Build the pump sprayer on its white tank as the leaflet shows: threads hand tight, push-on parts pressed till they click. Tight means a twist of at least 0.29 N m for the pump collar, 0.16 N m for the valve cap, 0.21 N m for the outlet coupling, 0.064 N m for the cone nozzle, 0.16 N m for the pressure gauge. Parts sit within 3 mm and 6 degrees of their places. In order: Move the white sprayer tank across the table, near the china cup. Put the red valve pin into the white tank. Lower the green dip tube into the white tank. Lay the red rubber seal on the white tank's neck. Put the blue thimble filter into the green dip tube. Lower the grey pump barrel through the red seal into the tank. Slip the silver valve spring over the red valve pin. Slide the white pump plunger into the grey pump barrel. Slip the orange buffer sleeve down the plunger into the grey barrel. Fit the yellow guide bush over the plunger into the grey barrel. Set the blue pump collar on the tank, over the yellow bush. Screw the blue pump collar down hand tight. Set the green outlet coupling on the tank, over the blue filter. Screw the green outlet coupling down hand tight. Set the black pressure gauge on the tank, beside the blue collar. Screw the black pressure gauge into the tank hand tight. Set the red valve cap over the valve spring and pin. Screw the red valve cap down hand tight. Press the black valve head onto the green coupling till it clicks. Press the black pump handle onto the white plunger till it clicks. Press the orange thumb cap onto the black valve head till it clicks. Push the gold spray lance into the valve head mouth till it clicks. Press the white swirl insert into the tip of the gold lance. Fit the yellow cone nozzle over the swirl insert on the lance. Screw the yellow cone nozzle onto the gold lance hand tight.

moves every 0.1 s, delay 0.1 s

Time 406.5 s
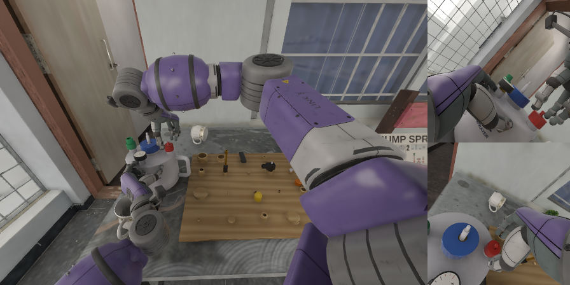C531 R459561360499600498534502594052t515514624i523581625m507580625r490541566e526509330 L445576341508512599597521489041t517492624i515415625m506456574r490460566e430582227 E452531

R521496507492496503500
R531504509489494505500
R543510511488493506500t500499501 Li497501500
R550512511489493507500 Lt501500500
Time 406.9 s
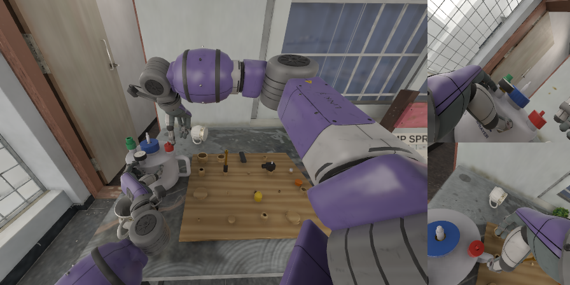C531 R469561362494599485527516595052t515513624i523581625m507581625r490540566e537510331 L445576341508512599597521489041t517492624i515415625m506456574r490460566e430582227 E452531

R551512509492494507500
R552512508495496506500
R551511506497496505500 Li498501500
R552511505499496504500 Lt500499500
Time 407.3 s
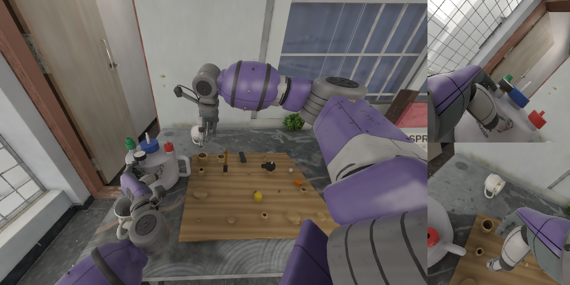C531 R495567365485595474515528595053t515512625i523581625m507581625r490540566e568523327 L445576341508512599597521489042t518492624i515415626m506456574r490460566e430582227 E452531

R553510505502497503500
R553510504503497502500
R551511502504497501500
R552513501506497499500
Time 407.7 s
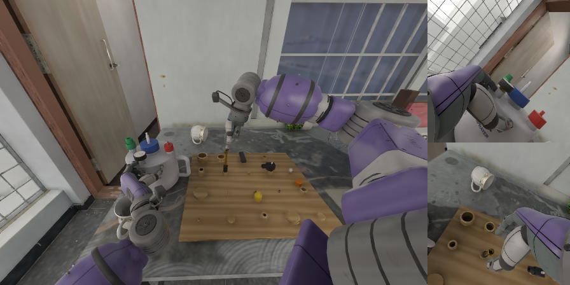C531 R515571367483596476510525596053t515512625i523581625m507581625r490540566e583531319 L445576341508512599597521489041t518492624i515415626m506456574r490460566e430582227 E452531

R551513500507497498500
R551514499507496496500
R549514498508496495500
R549514496509495494500 Li498501499
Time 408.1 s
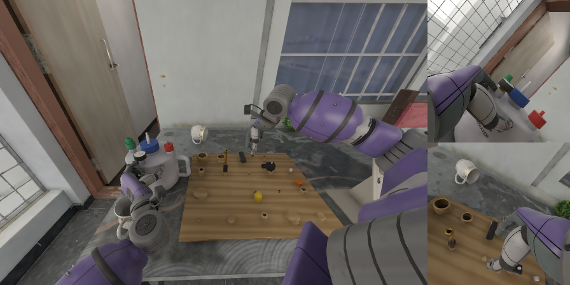C531 R538576367488598486505514599053t515512625i523581625m507581625r490540566e598540304 L445576341508512599597521489041t518492624i515415626m506456574r490460566e430582227 E452531

R544513495508495493500
R534511495507496493500
R525508496506497494500
R516505497503498496500 Li498502500
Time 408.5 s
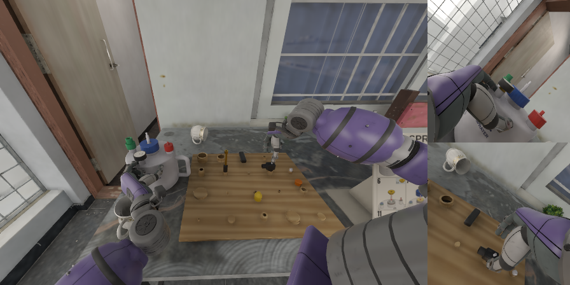C531 R557582365499600499498501600053t515512625i523581625m507581625r490540566e608546285 L445576341508513599597521489042t518492624i515414625m506456574r490460566e430582227 E452531

R506502500501499498500
hold
hold
hold
R499506500500501500500t500505500i500495500m500495500
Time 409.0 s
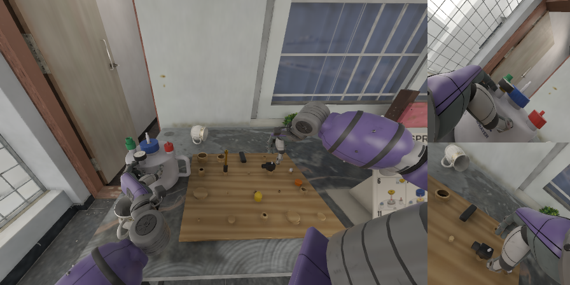C531 R559582365500600500498500600053t515512625i523581625m507581625r490540566e609546284 L445576341508513599597521489041t518492624i515414625m506456574r490460566e430582227 E452531

R498512501500502500500
R499516501500502500500t500505500i500495500m500495500
R499517501t500504500i500496500m500495500
R500515500t500504500i500496500m500495500e500505498
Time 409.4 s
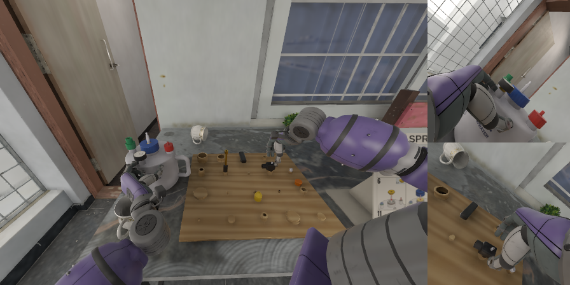C531 R558587365500600500500500600044t515517625i523576625m506576625r490540566e608546284 L445576341508513599597521490041t518492624i515414625m506456574r490460566e430582227 E452531

R500513500t500505500i500496500m500495500
R500511500t500505499i500496500m500495500
R500509500t500505499i500496500m500495500
Rt500505500i500496500m500495500
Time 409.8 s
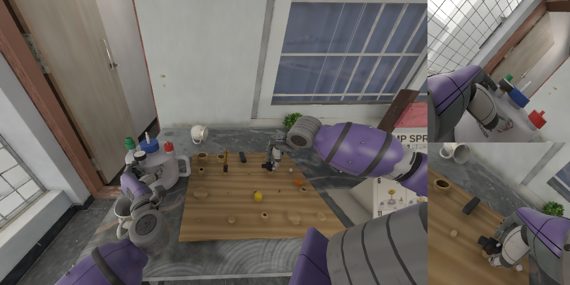C531 R558593365500600500500500600033t515522625i523571625m506570625r490540566e608547284 L445575341508513599597521490041t518492624i515414625m506456574r490460566e430582227 E452531

R500502500500501500500i500496500m500495500
Rt500503500i500496500m500495500
R499500501500499500500t500504500i500496500m500495500 Li497502500
Rt500505500i500496500m500501500
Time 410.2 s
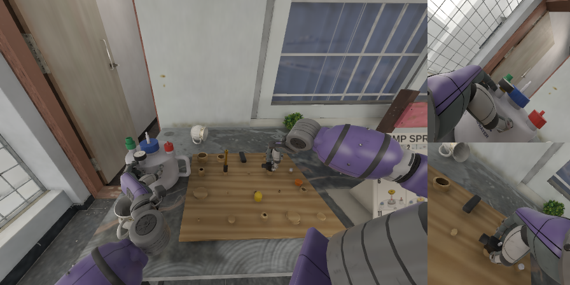C531 R558594365500600500500500600022t515527624i523565625m506563626r490540566e609547284 L445575341508513599597521490041t518492624i515414625m506456574r490460566e430582227 E452531

R500500500t499500500i500496500m500501500
R500500500t500506498i500498499m500496498
Rt501516495i499493498m499489496r500500498
Rt503527491i498489496m499486495r500500497
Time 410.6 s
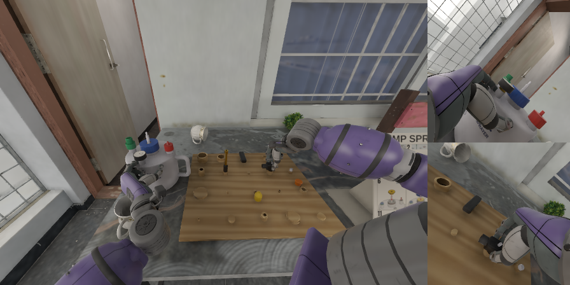C531 R558594365500600500500500600021t515528624i524564625m507563625r490540566e609546284 L445575341508512599597521490041t518492624i515414626m506456574r490460566e430582227 E452531

Rt503528489i498487495m499486494r500500497 Li498502500
R500499500m499486494r500500497
R500494500i498487496r500500497
R499488500t503527490m499485494r500500497
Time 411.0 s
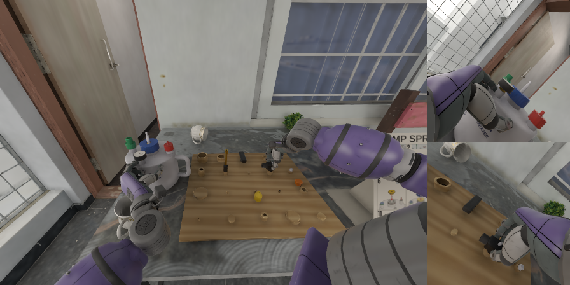C531 R558594365500600500500500600018t515530624i523563625m506562625r490540562e609546284 L445575341508512599597521490041t518492624i515415626m506456574r490460566e430582227 E452531

R497482501r500500497
R493477502e497498508
R484477504500501500500i499486495r500501498e494498515
R474478506e490493524 Li498502499
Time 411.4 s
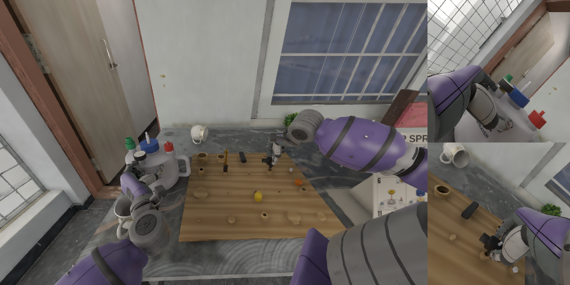C531 R556585366500600500500500600018t516530624i523564625m505562626r490540558e607545287 L445575341508512599597521490041t518492624i515415626m506456574r490460566e430581227 E452531

R464479508e485489532
R457479508499501500500t502527490r500501499e481486537
R453477508e475484540
R454478507
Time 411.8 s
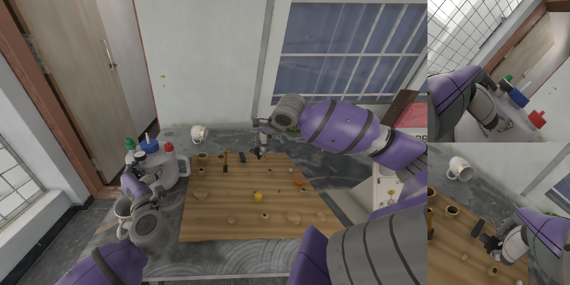C531 R542576368500600500501500600018t516530624i523563625m505562626r490541557e602541299 L445575341508512599597521490042t518492624i515414625m506456574r490460566e430582227 E452531

R453477507r500501499
R453479505
R452479505501501500500
R450480504
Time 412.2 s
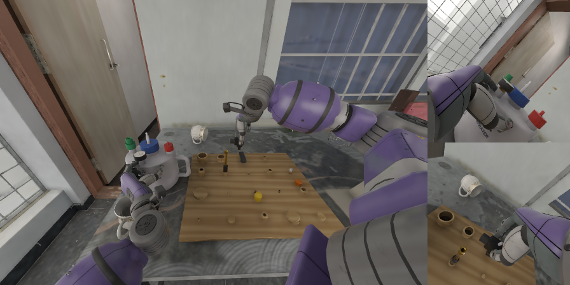C531 R519565371500600500502500600018t516530624i523563625m505562626r490543556e584531318 L445576341508513599597521490041t518492624i515414625m506456574r490460566e430582227 E452531

R451483503 Lt499499501
R451484502 Li497503501
R450484500500501501500e456479518
R449484499e454479515 Li498503500
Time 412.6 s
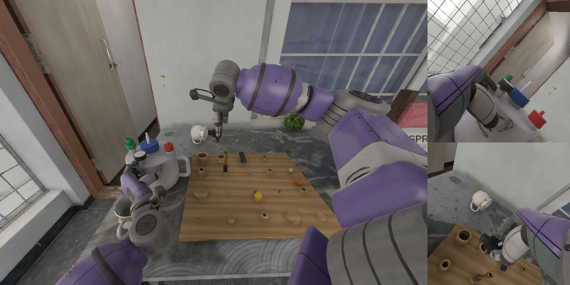C531 R500559372501600500502500600018t516530624i523563625m505562626r490543556e570525326 L445576341508512599597521490041t517492625i515414625m506456574r490460566e430582227 E452531

R451484499e455482511
R450484498500500500500e453483508 Lt500499499
R450483497500501500500e450484505
R451484495e452485501 Li498502500
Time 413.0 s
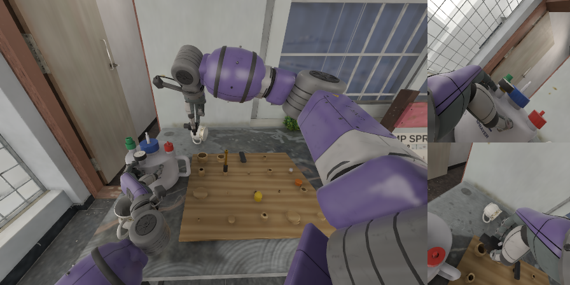C531 R475550371500600500504500600018t516530624i523563625m505562626r490543556e544515331 L445576341508512599597521490041t517492625i515415626m506456574r490460566e430582227 E452531

R451485494e453485497
R451484494t501527490
R452485493501501500500
R451487491
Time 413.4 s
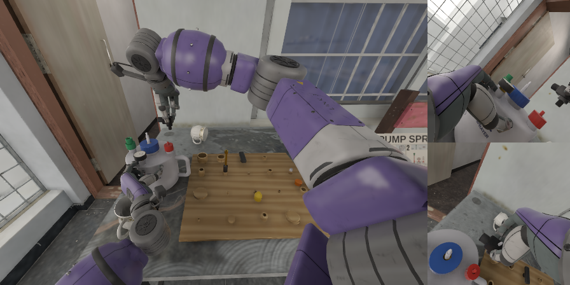C531 R456544369500600499505501600018t515530624i523563625m505562626r490543556e528510330 L445576341508512599597521490041t517492624i515415626m506456574r490460566e430582227 E452531

R452494491
R454501491501501501500 Li498502499
R458508491
R464512491
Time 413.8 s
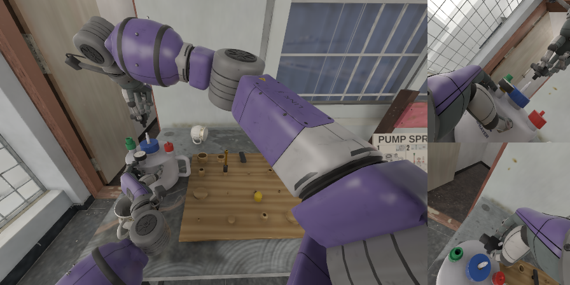C531 R435541365500600500506500600018t515530624i523563625m505562626r490543556e506508323 L445576341508512599597521490041t517492624i515415626m506456574r490460566e430582227 E452531

R475513493500500500500
R485512496
R493508499
hold
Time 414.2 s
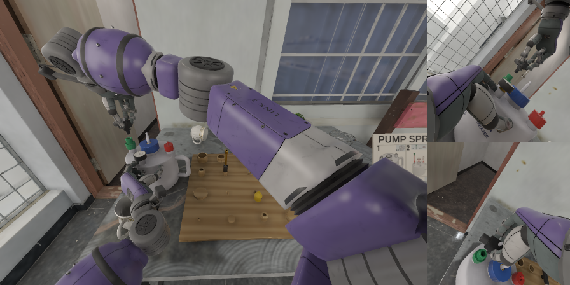C531 R423546362500600500507500600018t515530624i523563625m505562626r490543556e494511318 L445576341508512599597521490041t517492624i515414625m506456574r490460566e430582227 E452531

hold
R500501500500499500500
R499503500500497500500
R499504500500496500500e505497502
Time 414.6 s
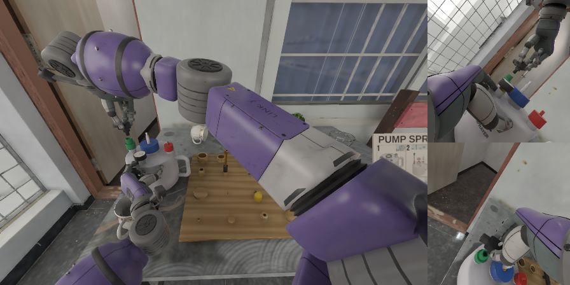C531 R423547362500600500506500600018t515530624i523563625m505562626r490543556e494512318 L445576341508513599597521489041t517492624i515414625m506456574r490460566e430582227 E452531

R500504500500496500500e504497503 Li498502500
R500503500500497500500
R500504500500497500500 Li497502501
R500506500
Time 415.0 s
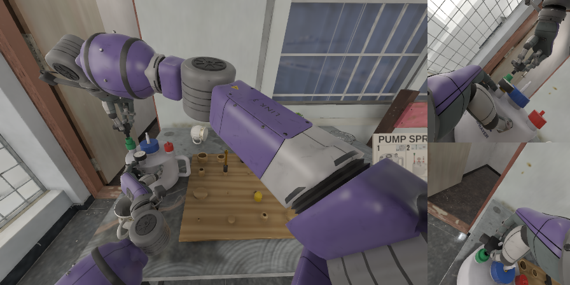C531 R423549362500600500500500600018t515530624i523563625m505562626r490543556e496512319 L445576341508513599597521490041t517492624i515414625m506456574r490460566e430582227 E452531

R500506501
R500507501i498486495m500485492 Lt499500501
R500506500 Li498502499
R500504500 Lt498500500
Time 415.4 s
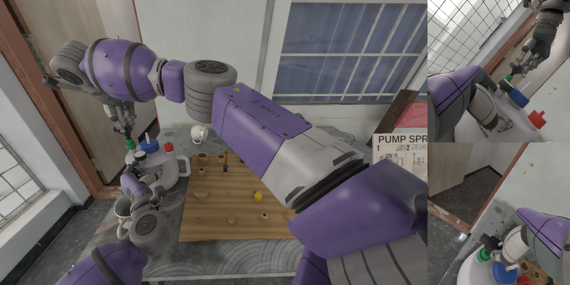C531 R423551362500600500499500600018t515529624i523563625m505562626r490543556e497513320 L445576341508512599597521490041t517492624i515415626m506456574r490460566e430582227 E452531

hold
hold
R500503501
R500504501t502531487i498484494m500483492 Lt499499500
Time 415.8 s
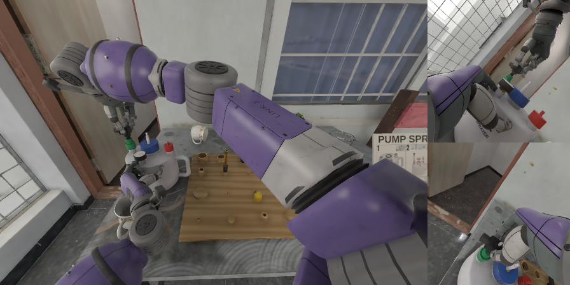C531 R423551361500600500499500600018t515529624i523563625m506562625r490543556e497513320 L445576341508512599597521490042t515492624i515415625m506456574r490460566e430582227 E452531

R500506501t503535485i498482493m500481491
R500509501t503536484i498481493
R500511501
R499511501t504537483i497483493
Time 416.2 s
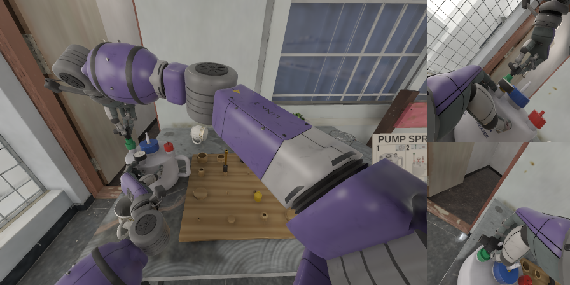C531 R423552362500600500499500600017t514529624i524561625m509562625r490543556e497513320 L445576341508512599597521490042t515492624i515414625m506456574r490460566e430582227 E452531

R499512500
R499514500
R500516501
R500518501t507538483
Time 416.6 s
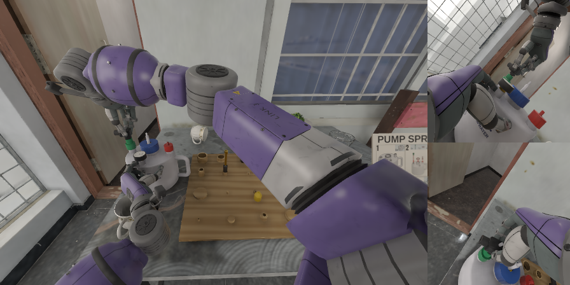C531 R423553362499600501499499600017t512529624i523561624m510562625r490543556e497514321 L445576342508512599597521490042t515492624i515414625m506456574r490460566e429582228 E452531

R499518501
R499519500
hold
R500519501
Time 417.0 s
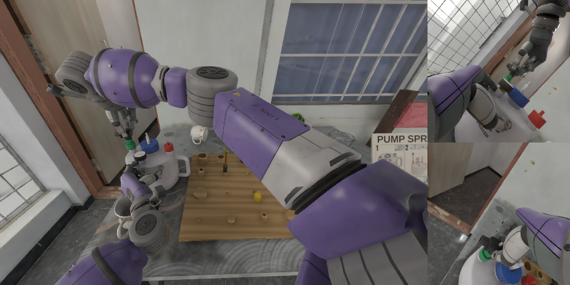C531 R422554362499600501499499600017t512529624i523561624m510562625r490543556e497515321 L445576342508513599597521489041t515492624i515414625m506456574r490460566e429582228 E452531

hold
hold
R500513500
R500507500
R500502501
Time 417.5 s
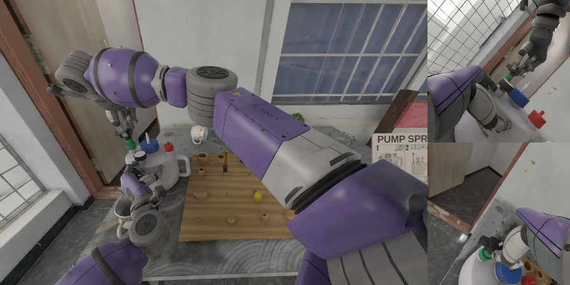C531 R423554362499600501499499600017t512529624i523561624m510562625r490543556e497515321 L445576341508512599597521489041t515492624i515414625m506456574r490460566e430582228 E452531

R500497500 Lt501500500
R500495500
R500494500 Li498502499
R500494500
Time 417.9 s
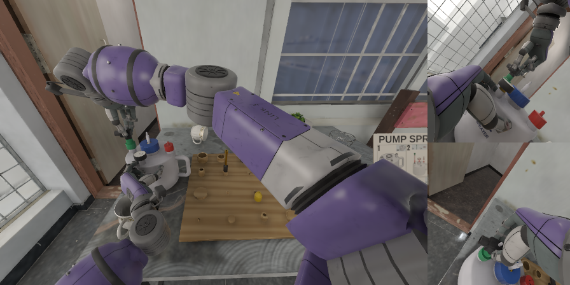C531 R423553361501600500499500600018t513529624i523561624m510562625r490543556e497514320 L445575341508512599597521490042t515492624i515415625m506456574r490460566e430582227 E452531

R499495500
hold
Li498503500
hold
hold
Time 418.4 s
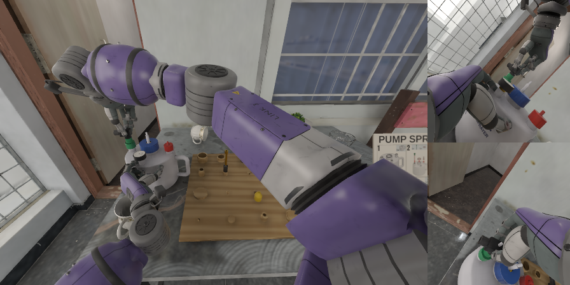C531 R423553361500600500499500600018t513529624i523561624m510562625r490543556e497514320 L445575341508512599597521490042t515492624i516414625m506456574r490460566e430582227 E452531

R500498500500502500500
R500498500500504500500 Li497504500
R500498500500505500500 Lt499500500
R500499500500505500500
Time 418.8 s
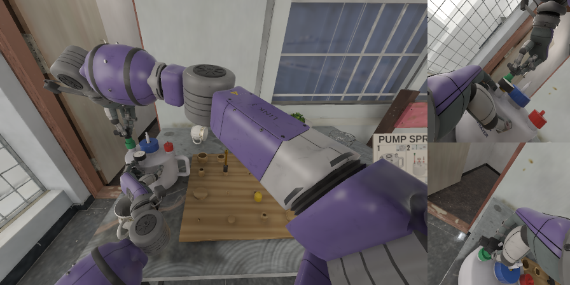C531 R423553361500600500504500600017t512529624i523561624m510562625r490543556e495514319 L445575341508512599597521490042t515492624i516414625m506456574r490460566e430582227 E452531

R500499500500505500500 Li497504500
R500499500500504500500
R500500500500504500500
R500500500500505500500i498485494m495480490 Lt500499500i497504500
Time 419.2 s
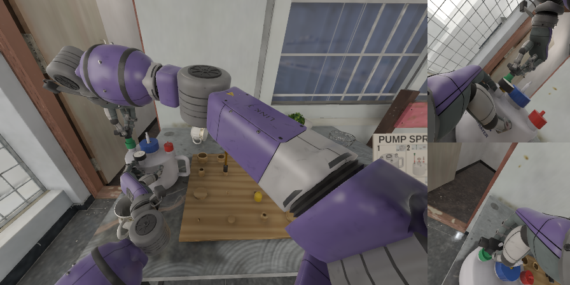C531 R423553362500600501509499600017t511529624i523560624m510563626r490543556e494514318 L445575341508512599597521490042t515492624i515414625m506456574r490460566e430582227 E452531

R500500500499505499500
R500500499499505499500 Li497505500
R501501499500505500500
R501501500500505500500
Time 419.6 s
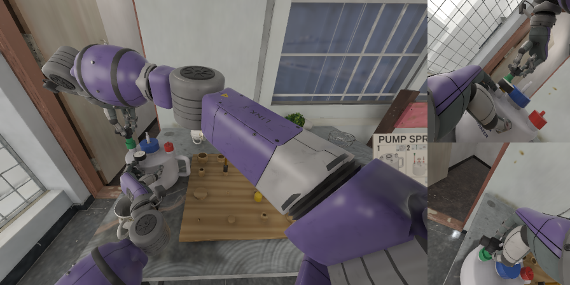C531 R423553361501600500517500599018t511529624i522561624m504563626r490543556e491514316 L445575341508512599597521490042t515492624i515415626m506456574r490460566e430582227 E452531

R500501500500505500500
hold
hold
R501500500500501499500
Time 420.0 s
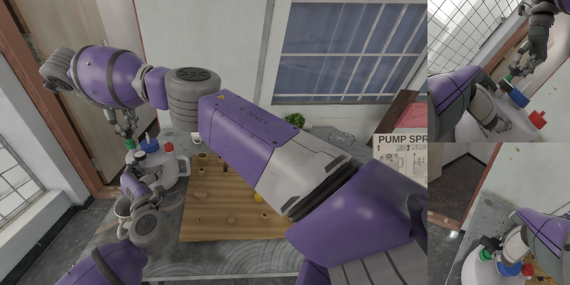C531 R423553362500600501522499598018t511529624i522561624m504563626r490543556e490515315 L445575341508512599597521490042t515492624i515415626m506456574r490460566e430582227 E452531

hold
Li497503499
R500500500499500500500 Lt501498500
R500500500499498500500t507537483m501479489
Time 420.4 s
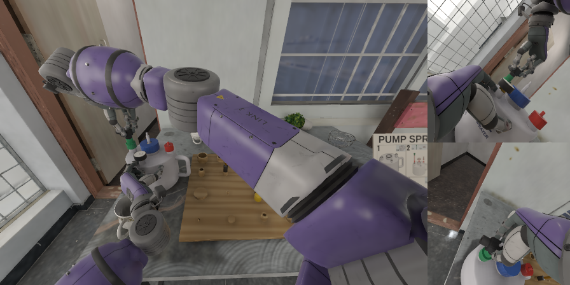C531 R423553362501600501522499597018t512529624i522561625m504563626r490543556e489515315 L445575341508512599597521490042t515493624i515415625m506456574r490460566e430582227 E452531

R500499499500496500500 Lt501498500
R501499499500496500500 Lt501498500i497503500
R501499500500496500500t505537483i499483493m498481490 Lt501498500
R500499501500496500500e505495502
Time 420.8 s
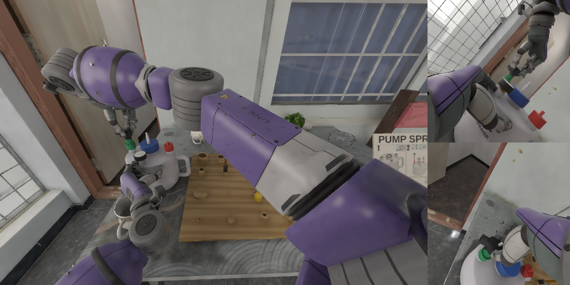C531 R423554361501600500517500598018t513529624i522562625m508562625r490543556e491515316 L445575341508512599597521490041t516492624i515415625m506456574r490460566e430582227 E452531

R500499500500496500500 Lt502498500
Li498502500
hold
Lt501499500
hold
Rt503537483
R500499501500498500500 Lt501500500i498501499
